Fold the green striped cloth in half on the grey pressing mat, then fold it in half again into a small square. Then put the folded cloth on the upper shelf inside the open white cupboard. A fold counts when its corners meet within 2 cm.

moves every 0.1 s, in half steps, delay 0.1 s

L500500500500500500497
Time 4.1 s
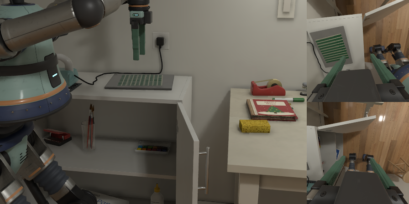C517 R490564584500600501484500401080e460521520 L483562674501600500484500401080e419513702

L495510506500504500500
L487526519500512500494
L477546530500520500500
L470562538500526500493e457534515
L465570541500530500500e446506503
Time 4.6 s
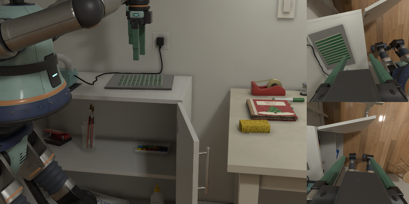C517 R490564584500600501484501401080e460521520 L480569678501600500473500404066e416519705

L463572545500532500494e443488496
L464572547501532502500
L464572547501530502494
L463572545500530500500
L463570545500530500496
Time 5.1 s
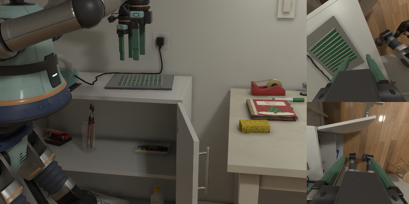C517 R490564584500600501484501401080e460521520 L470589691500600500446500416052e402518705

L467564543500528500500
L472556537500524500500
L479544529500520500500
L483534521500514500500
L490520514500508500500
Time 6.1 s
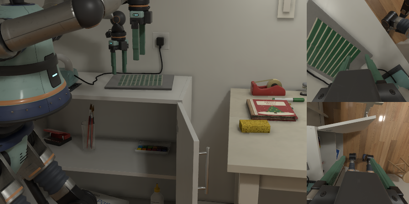C517 R490564584500600501483501401080e460521520 L462606702500600500427500432045e396518704

L500504500
L501516502500498500500
L502530503
L502538503
L502540503
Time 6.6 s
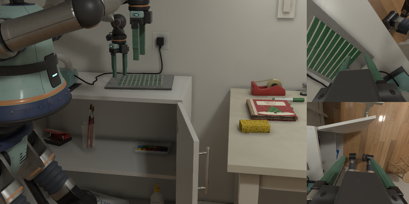C517 R490564584500600501484501401080e460521520 L462610703500600500427500431045e398519704

L502534503
L501526502
L500514500
hold
L500500500
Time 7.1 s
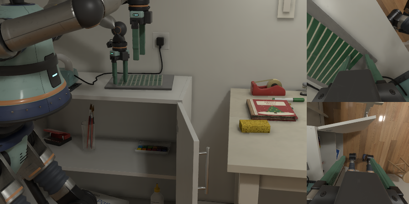C517 R490564584500600501484501401080e460521520 L462617703500600500427500431045e401521706

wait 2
L500504500
L500510500
L500512500
L500512500
L500510500
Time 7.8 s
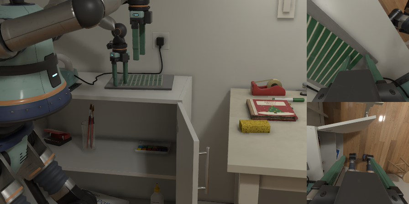C517 R490564584500600501483501401080e460521520 L462619703500600501427500431045e402522706

L500500500
hold
hold
hold
hold
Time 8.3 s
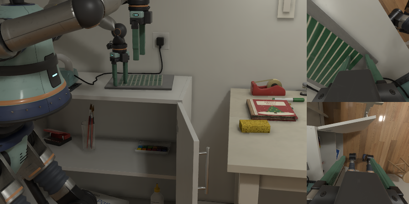C517 R490564584500600501483501401080e460521520 L462619703500600500427500431045e402521706

hold
L500504500
L500508500
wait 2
L503508500498500501490
L505508504498500501479
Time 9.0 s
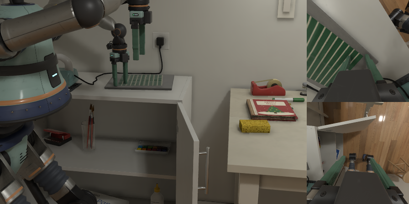C517 R490564584500600501484501401080e460521520 L463619704500600501427501431042e402522706

L507508507
L506508505497500502490
L505508504497500502490
L507508507498500501490
L506508505498500501492
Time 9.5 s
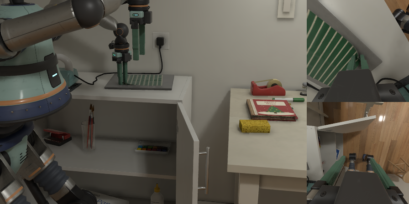C517 R490564584500600501484501401080e460521520 L465619706501600500427501431013e404523706

L507508507
L503508505498500501497
hold
L502508503
L502508503500500500504
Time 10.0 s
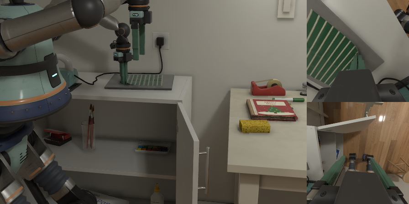C517 R490564584500600501483501401080e460521520 L466619707500600500428500431002e405524707

hold
L501508502
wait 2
L509488509500496500500
L518468519500488500500
L527458532500478500500
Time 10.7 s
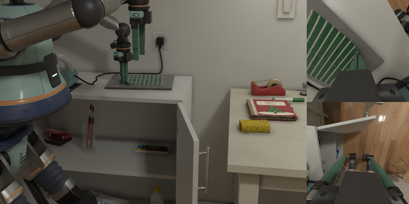C517 R490564584500600501483501401080e460521520 L467618708500600500428500430002e405524707

L533460540501472502500
L535476546501468502500
L534494549500466500500
L528502551500466500500
L522504548500466500500
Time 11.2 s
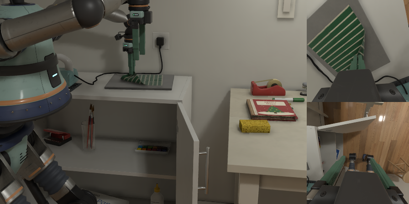C517 R490564584500600501484501401080e460521520 L475610718500600500449500414002e409527708

L514506541500464500500
L508504536502464499500
L502504530502466499500
L497504527500466500500
L494504523501466502500
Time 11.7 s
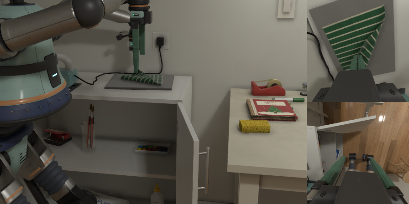C517 R490564584500600501484501401080e460521520 L478611730500600500483500401002e414531709

L492504520501466502500
L490504517502466499500
L488504518502466499500
L489504515500470500500
L489504512500474500500
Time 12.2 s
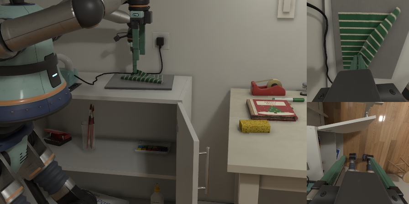C517 R490564584500600501483501401080e460521520 L476613735500600500515500401002e414530708

L491502509500480500500
L495500506500488500500
L498500504500494500500
hold
hold
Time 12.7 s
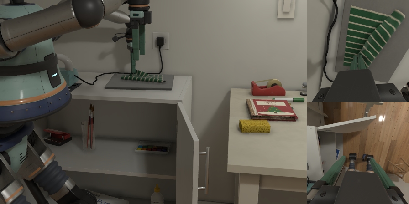C517 R490564584500600501483501401080e460521520 L474613737500600500528500404002e413530708

hold
hold
L500500500498500501514
L498500501498500501529
L499500506500500500500
L496502512502500499535
